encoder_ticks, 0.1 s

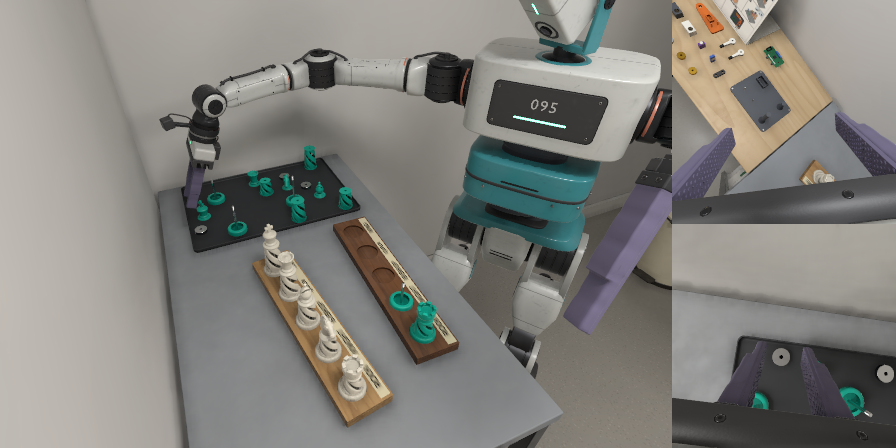R joints 89 77 -92 57 85 -66 16, 495 -712 920, 31 -21 -93, -57 -82 0, 45. L joints 115 23 -87 50 92 -81 59, 701 186 1220, 55 -14 -82, 38 -83 40, 128. Torso joints 353. Camera 1008 80 1506, -65 -44 -62, -55 84 -1
3056,2922,1003,2701,3018,1295,2234,45,3362,2307,1057,2616,3092,1126,2717,128,353

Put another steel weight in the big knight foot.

3009,2917,997,2694,3036,1346,2237,45,3362,2307,1057,2616,3092,1126,2717,128,353
